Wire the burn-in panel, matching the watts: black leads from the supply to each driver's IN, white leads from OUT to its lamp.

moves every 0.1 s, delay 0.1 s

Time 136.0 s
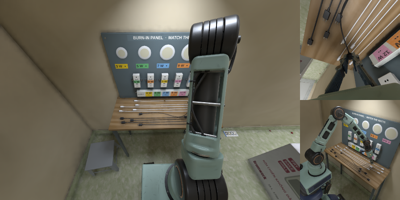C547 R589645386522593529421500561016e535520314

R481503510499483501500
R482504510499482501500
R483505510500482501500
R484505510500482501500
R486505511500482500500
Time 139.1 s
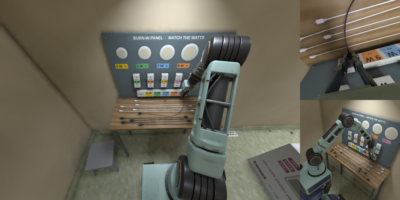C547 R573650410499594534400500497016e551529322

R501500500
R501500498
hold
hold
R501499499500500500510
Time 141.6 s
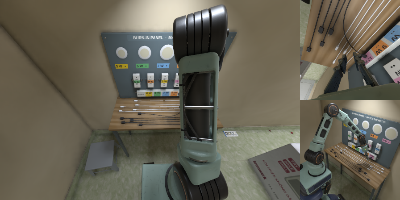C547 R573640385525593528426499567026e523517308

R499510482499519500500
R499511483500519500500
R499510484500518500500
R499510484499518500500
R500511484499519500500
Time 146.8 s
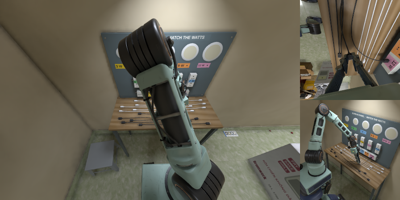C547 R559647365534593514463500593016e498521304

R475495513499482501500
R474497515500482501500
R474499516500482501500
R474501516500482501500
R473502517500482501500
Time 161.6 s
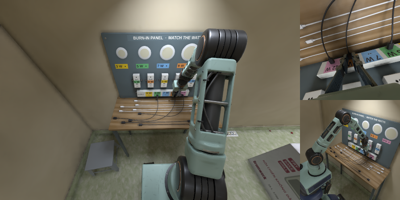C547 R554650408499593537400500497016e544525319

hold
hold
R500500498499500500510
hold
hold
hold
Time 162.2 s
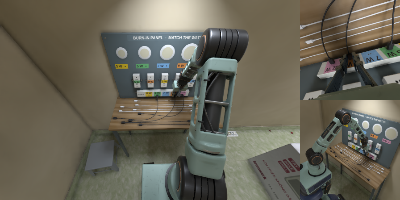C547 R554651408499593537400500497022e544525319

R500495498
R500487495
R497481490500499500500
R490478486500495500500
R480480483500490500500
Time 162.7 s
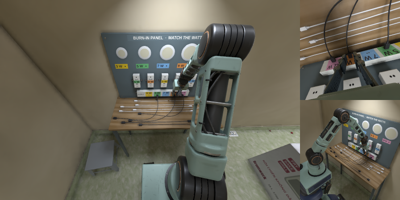C547 R553644404498593537400500495026e543520312

R471488481499487500500
R464493480498484499500
R463494480499482499500
R462495480499482500500
R462497480498483501500
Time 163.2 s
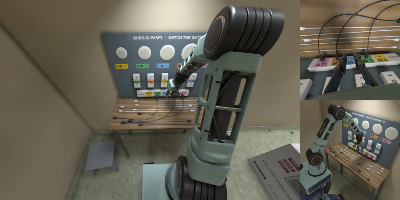C547 R538639395491593534404501471026e542515305

R460498480498482501500
R459499479499482500500
R459500479500483500500
R458502480500483501500
R456504479500483501500
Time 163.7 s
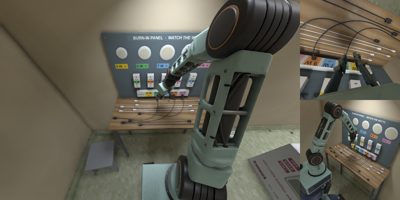C547 R516638384480594528419501441026e541512301

R456505479500484501500
R455506480500483501500
R456508480500483501500
R455509479500484501500
R455510479500484501500
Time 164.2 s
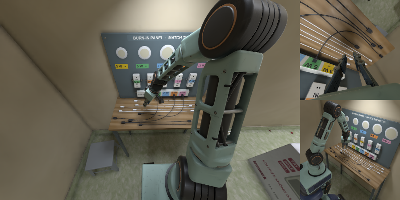C547 R491641372471594520442500418026e537512302

R456510480500485501500
R456511480500485501500
R457512480500485501500
R458513480500484501500
R462513481501484501500
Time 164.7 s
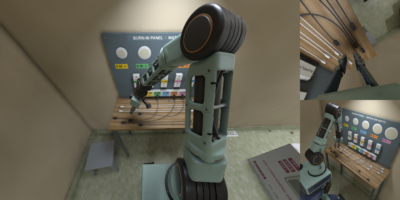C547 R466647361466593511469500405026e530517309

R465513482501483501500
R472512485500485501500
R479510488499488501500
R488506494500493501500
R495502497
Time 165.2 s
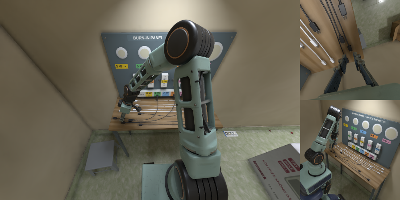C547 R449654352463593501497500400026e523523317

hold
hold
hold
R503505501500499500500
R505511501500498500500
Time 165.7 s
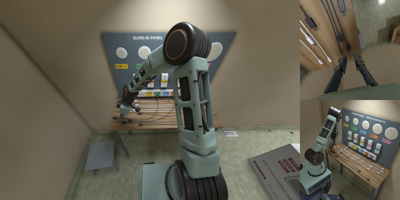C547 R448654351462593500499500400026e523524318

R507517501500497500500
R508520500500497500500
R505518500
R502514500
R500508499
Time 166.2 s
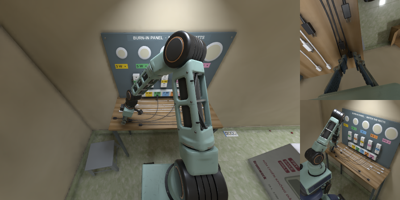C547 R451663351462593499503500400026e524529323

hold
hold
R501500500500500500482
hold
R500500500
hold
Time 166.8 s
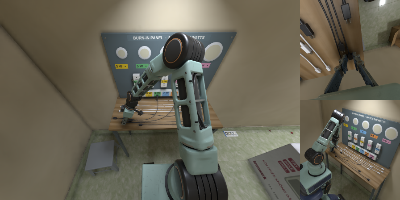C547 R451665351462593499503500400017e524530324

hold
hold
hold
hold
R500492501
R502484502500501500500
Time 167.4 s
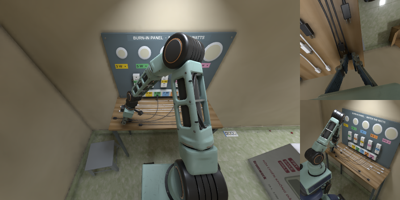C547 R451665351462593499503500400016e524531324

R505478504500505500500
R508474506500509500500
R510473508499513500500
R512476510499517500500
R514479512500518499500
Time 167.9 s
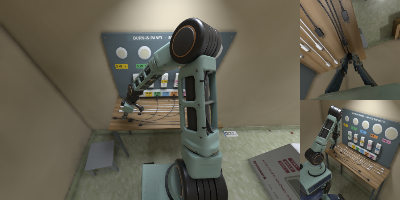C547 R456650355463593506483500401016e527520313

R515482513500518499500
R517486515500519500500
R519491516500518500500
R520494517500518500500
R521497519500518499500
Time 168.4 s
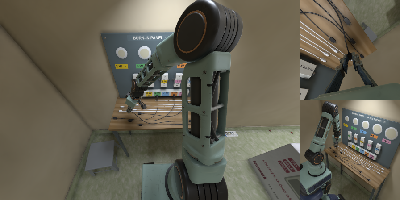C547 R464643363467593517453500412016e526514305

R523500520500519499500
R523502520500518500500
R523503521500518500500
R523504521500518499500
R522505521500518499500
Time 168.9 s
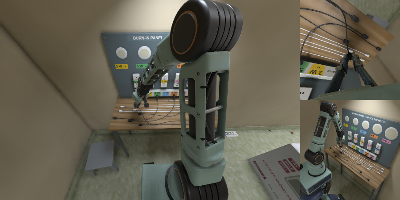C547 R477644374475593527425499433016e524513303

R522505523501519499500
R521505523501519500500
R519506523500518500500
R519507523500518500500
R518508522501518499500
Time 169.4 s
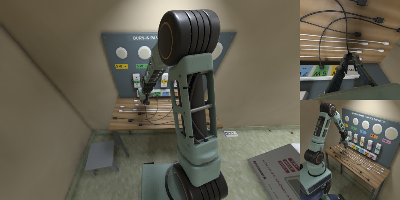C547 R489647386486593534407499463016e517516306

R517507520501518499500
R515506519501518500500
R513505516500515500500
R509503514500511499500
R505501514501506499500
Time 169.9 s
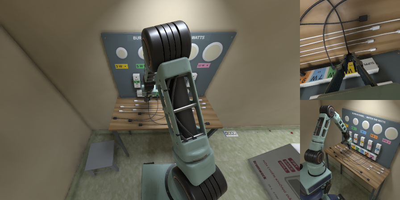C547 R497650397498593537400500494016e508522310

R501501512500502500500
R500500507
R500500502
hold
hold
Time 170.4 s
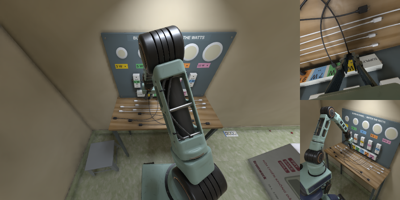C547 R498651401499593537400500498016e506524312

R500500504
R500500508
R500501509
R500501509
R500500510
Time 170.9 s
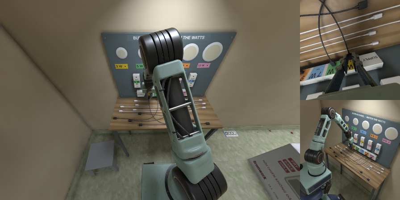C547 R498651404499593537400500498016e506526314

R500500511501500500500
R500500509
hold
hold
R500500510
R500500513
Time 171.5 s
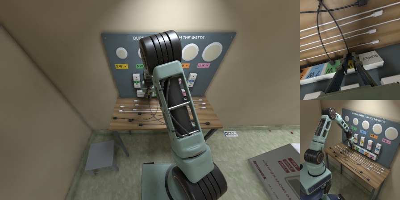C547 R498651406499593536400500498016e506527316

R500500514
R500500514
hold
hold
hold
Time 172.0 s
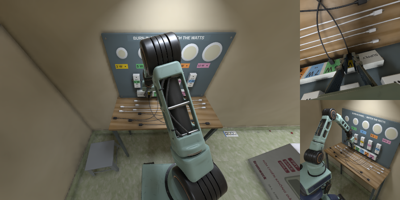C547 R498651408500594534400500498016e506528318

hold
R500500506
R500500500
R500500499
R500500499
hold
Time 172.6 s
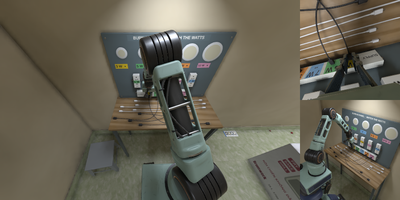C547 R498651406499593537400500498016e506527315

hold
hold
R500500499500500500510
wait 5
R500498500
R500491497
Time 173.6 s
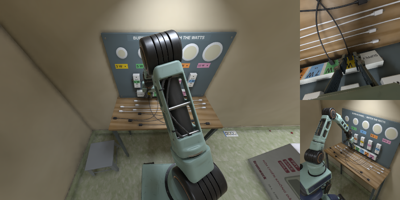C547 R498651406499593537400500498026e506527315

R500483493500499500500
R499478488500496500500
R498478485500492500500
R497481484500488500500
R496486483500484500500
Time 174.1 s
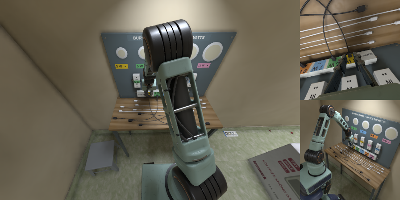C547 R497641400496593537401500489026e512518307

R495490483500482500500
R495492482499482500500
R494495480499482500500
R494497478500482500500
R493500477500482501500
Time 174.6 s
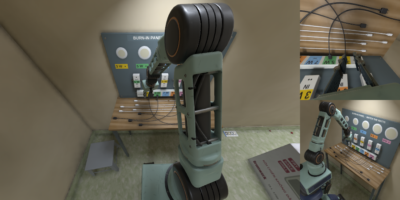C547 R495636391485593534409501459026e521514303

R493502475499482501500
R493505474499482500500
R492506472500481500500
R492507473500482501500
R493508473500482501500
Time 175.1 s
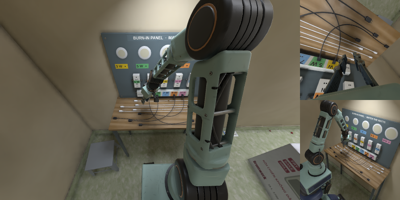C547 R491638377474593527428501430026e531511300

R493509473500482500500
R493510474499482500500
R494511476499482500500e509503505
R495511477499482500500
R494512476500481500500
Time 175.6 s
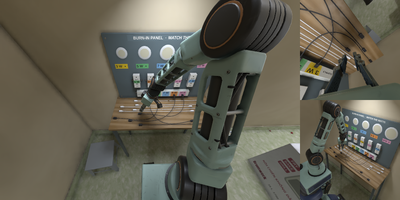C547 R487643363466593517456500410026e538512300

R495513478500482500500
R494515478500482500500
R493516478499482500500
R493515481499486500500
R494513486500490500500
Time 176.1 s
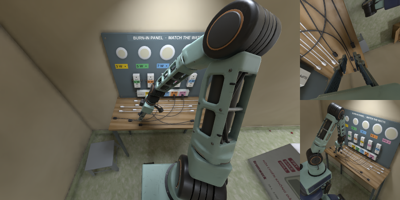C547 R483651350463593504490500401026e542515306

R496507493500495500500
R499502498500498500500
hold
hold
R502505500500499500500
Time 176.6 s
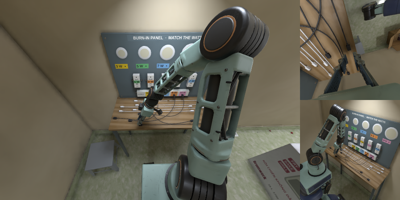C547 R482654346463593500499500400026e543517309

R505512500500497500500
R507517500500496500500
R507519501500496500500
R505518500
R502515500
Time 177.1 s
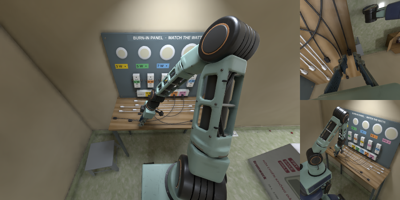C547 R484661346462593498505500400026e545522315

R500508499
hold
hold
R500500500500500500482
hold
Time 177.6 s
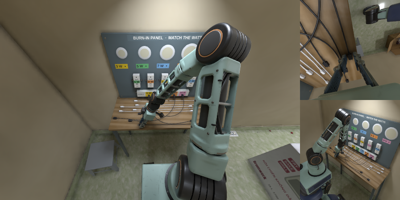C547 R485665346463593498505500400026e545525318

hold
hold
hold
hold
hold
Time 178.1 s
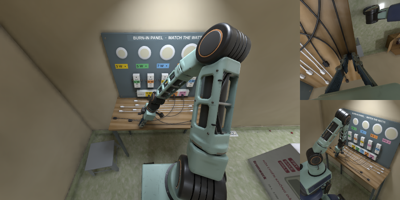C547 R485665346463593498505500400016e545525318

hold
R501493499
R502485497500501500500
R508478493500504498500
R514475490499507497500
R520476487499512495500
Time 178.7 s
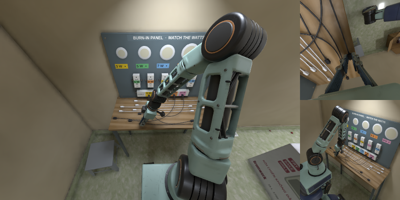C547 R487657344464593500501500400016e545520312

R525478486499515494500
R529480488499516494500
R531484492498516495500
R532488496498517495500
R533491499498517496500
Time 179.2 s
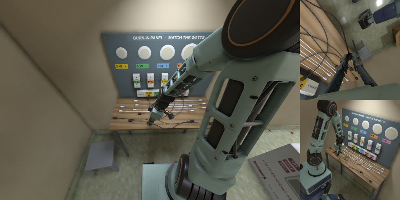C547 R502646338474596507472500404016e541507290

R535492503499517497500
R535494507499517498500
R531497513499517498500
R528499519500518499500
R523500524501517500500
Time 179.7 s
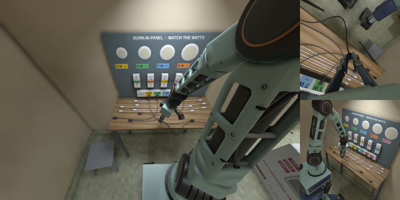C547 R520643342481597512442499419016e540504282

R520501529502517500500
R516503534503517500500
R512504537503517501500
R510504540503517502500
R508504542504517502500
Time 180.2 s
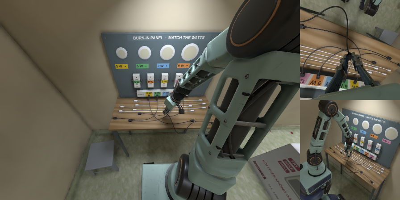C547 R530645360485597521419500442016e543507290

R507504542504518502500
R507505541504518502500
R506506539504517501500
R505506536504517501500
R504507534504517500500
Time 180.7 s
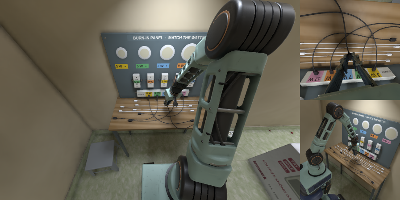C547 R534648384491594532403500475016e540514305

R504507532503517500500
R502506530502514500500
R502504528502510500500
R501503521502505500500
R500501514501502500500
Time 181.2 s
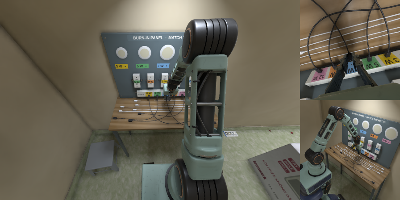C547 R535651399499593537400500497016e532520314

R500499507
hold
hold
R500500503
R500501507
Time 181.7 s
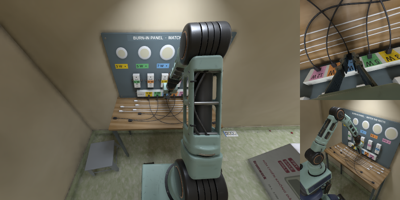C547 R535651402499593537400500498016e531522316

R500501509
R500500509
R500499509
R500500509
R499500508
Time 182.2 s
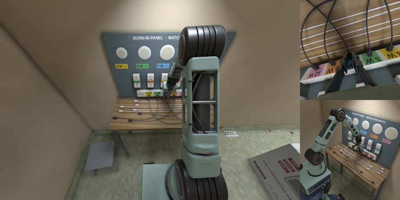C547 R535651406499593536400500498016e530524318

hold
hold
R499500509
R499500512
R499500514
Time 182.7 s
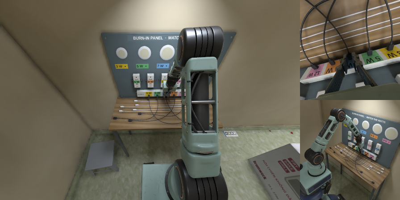C547 R535651407499594535400500498016e530525320

R499500514
hold
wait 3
R499500505
R500500499
R500500498
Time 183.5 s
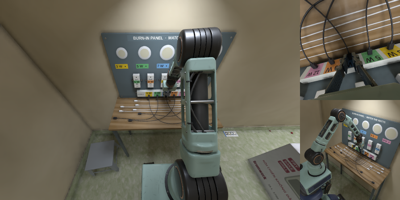C547 R535651408499594535400500498016e530525320

hold
hold
R499500499500500500510
hold
hold
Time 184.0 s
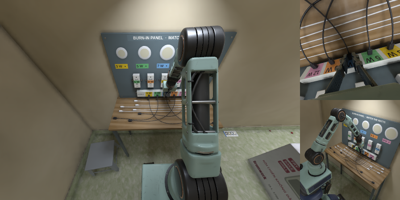C547 R535651407499593537400500498018e530524319

hold
R501495498
R501487495
R502481490500502500500
R504478487500505500500
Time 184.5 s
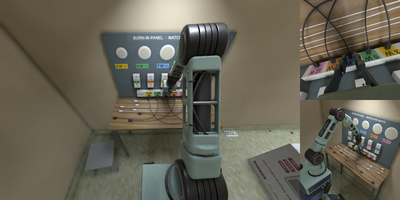C547 R535647406499593537400500498026e530523317

R508480485500509500500
R511484484501513500500
R514490483501516500500
R516493482500517499500
R519496480500518499500
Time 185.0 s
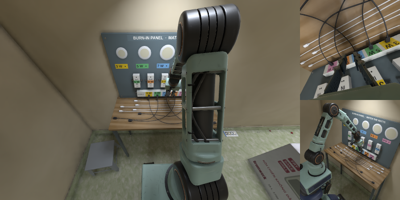C547 R541638397508592538402499521026e526515307

R521500478500518500500
R524503476499517500500
R525505474499517500500
R527507473499518500500
R528509472499517500500
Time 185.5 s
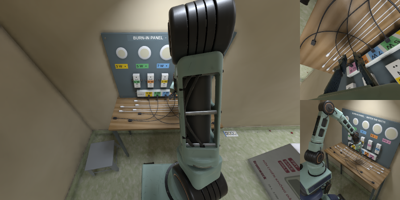C547 R554639383519593533415499552026e520513301

R528511472499517500500
R527511472499518500500
R525511474499518499500
R523511477499517499500
R522512479500517500500
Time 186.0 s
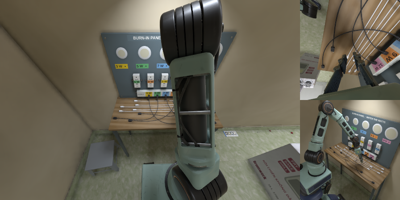C547 R568645369529593524437500577026e517514302

R521513479500518500500
R519513480499517500500
R518513482499517499500
R517512484500515499500
R513510487500511500500
